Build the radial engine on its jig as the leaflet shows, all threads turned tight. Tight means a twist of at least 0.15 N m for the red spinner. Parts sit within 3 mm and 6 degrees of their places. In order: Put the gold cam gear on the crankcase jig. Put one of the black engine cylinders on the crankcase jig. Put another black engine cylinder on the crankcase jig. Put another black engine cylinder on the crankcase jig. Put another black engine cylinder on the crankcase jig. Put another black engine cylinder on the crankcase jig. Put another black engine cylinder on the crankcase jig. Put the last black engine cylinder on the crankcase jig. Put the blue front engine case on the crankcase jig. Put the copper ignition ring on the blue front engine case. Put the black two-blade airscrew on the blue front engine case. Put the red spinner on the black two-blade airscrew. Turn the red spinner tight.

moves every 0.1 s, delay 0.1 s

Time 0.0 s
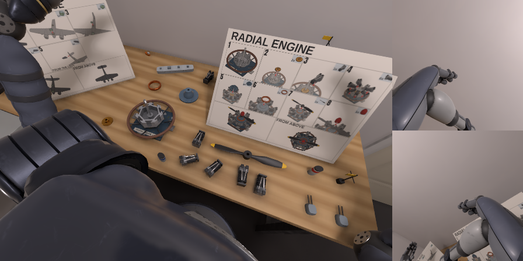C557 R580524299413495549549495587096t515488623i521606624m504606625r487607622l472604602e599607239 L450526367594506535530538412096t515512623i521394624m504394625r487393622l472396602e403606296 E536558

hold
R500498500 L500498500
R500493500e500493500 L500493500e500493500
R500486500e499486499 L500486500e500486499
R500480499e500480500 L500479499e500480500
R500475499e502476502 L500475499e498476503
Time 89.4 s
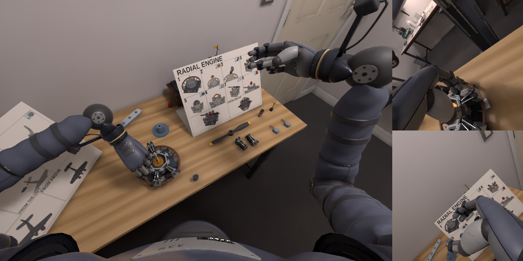C554 R540566349411541521530515594038t515520624i524573626m506573625r490540567l479539560e593614277 L453636305512599511434500575029t515475624i524432625m506431626r490459566l478461560e378589267 E500554

R516552504491514483500t500499500m500499500
R515552501491514484500t500509499i499495499m500495499r500500498l500500499
R515552498491514484500t500503500i500499500m500499500r500500499l500499500
R515552494492514484500t500507499i500497499m500496499r500500499l500500499
R515553491492513484500t500498500i500502500m500501500r500500501l500500501
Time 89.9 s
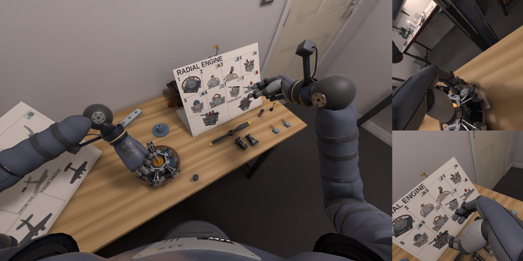C554 R550596351436569533558516580030t515525624i523569625m506570625r490540565l478539559e598618266 L453636305512599511434500575029t515475624i524432625m506431626r490459566l478461560e378589267 E500554

R514553488492513485500i500502500
R514552487492513485500
R513552487492512485500
R513552488492512486500e498506486
R512550489493512487500e497505489
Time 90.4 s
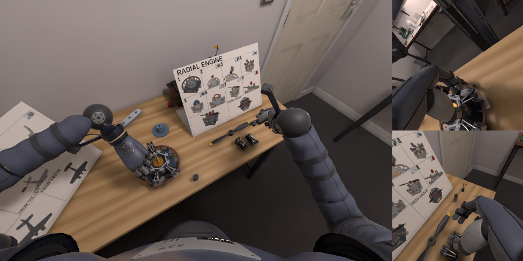C554 R559626345466588533579507561032t515523624i524571625m507570625r490540566l478539560e597622255 L453636305512599511434500575029t515475624i524432625m506431626r490459566l478461560e378589267 E500554

R509542492494509490500
R505532494496505494500
R502518497
R501506499
R500500500500500499500
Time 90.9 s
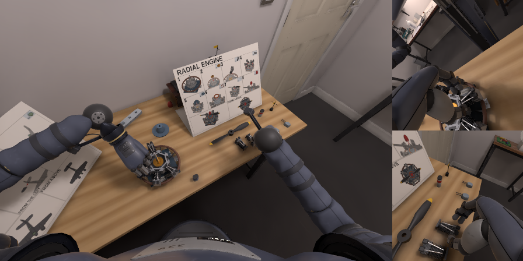C554 R563644341482594529586501552033t515523624i524571625m507570625r490540566l478539560e596624252 L453636305512599511434500575029t515475624i524432625m506431626r490459566l478461560e378589267 E500554

R500499500
hold
R500500501
R499506506
R498513511500501501500
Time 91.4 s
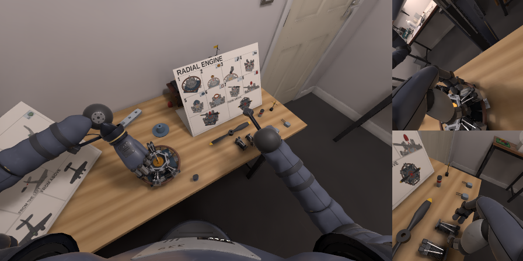C554 R563644342483594529586500552033t515523624i524571625m507570625r490540566l478539560e595624252 L453636305512599511434500575029t515475624i524432625m506431626r490459566l478461560e378589267 E500554

R498516512
R499516509500501500500
R500514504
R500511501 L500500499
R500507499
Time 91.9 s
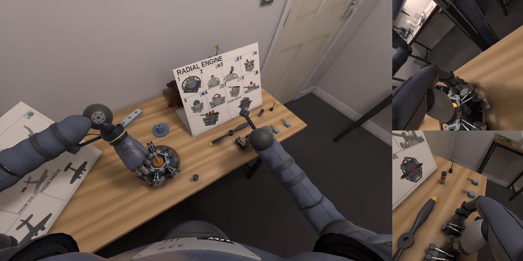C554 R562652346483594529586500551033t515523624i524571625m507570625r490540566l478539560e592625253 L453636305512599511434500575029t515475624i524432625m506431626r490459566l478461560e378589267 E500554

hold
hold
Rt500503500i500496500m500497500
Rt500504500i500495500m500496500
Rm500496500
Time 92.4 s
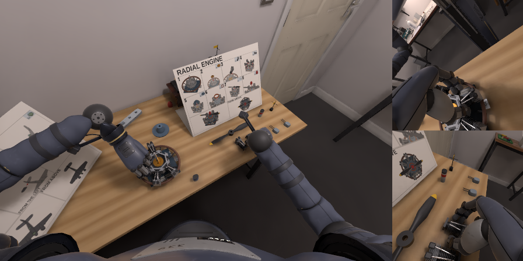C554 R562653346482594529586500550028t515525624i524568625m506568625r490540566l478539560e592625252 L453636305512599511434500575029t515475624i524432625m506431626r490459566l478461560e378589267 E500554

Rt500503500i500495500m500496500
Rt500503500i500495500m500496500
Rt500499500m500496500
Rt501514497i499494498m499495498r500500498l501500498
Rt503529489i498488495m499489494r500500497
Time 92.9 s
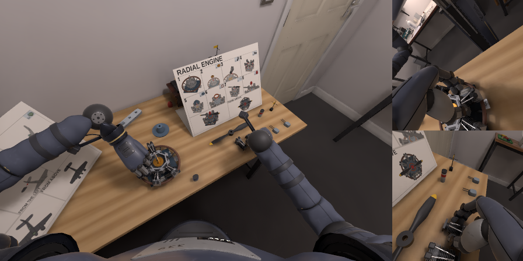C554 R562653346482594529586500550022t515526624i524563626m506564625r490540566l478539560e592625253 L453636305512599511434500575029t515475624i524432625m506431626r490459566l478461560e378589267 E500554

R500499500t505541481i497482492m499484491l501500497
R500496500t505538482r500500497l501500497
R500492500t504538482i497479492m499482492r500500497e503498504
R500486500r500500497l500500498e504497506
R500481500t504537483r500500497l500500498
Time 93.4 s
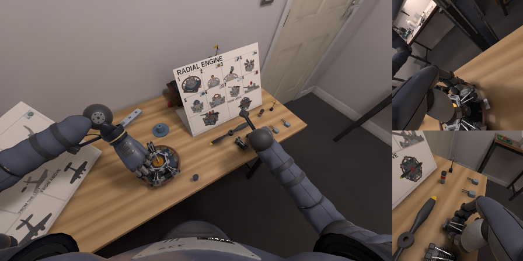C554 R562650346482594529586500550019t515530624i523564625m505564624r490540561l479539556e593624254 L453636305512599511434500575029t515475624i524432625m506431626r490459566l478461560e378589267 E500554

R500478501t504535484i498480493m500483493l500500498
R500480500t504533485i498482493m501484493r500501497l500501498
R500488500t503531487i498483494m501486494l500501498
Rt502529488i498484494m500487494r500501498l500501498
Rt502527490i499486495m499488495l500501498
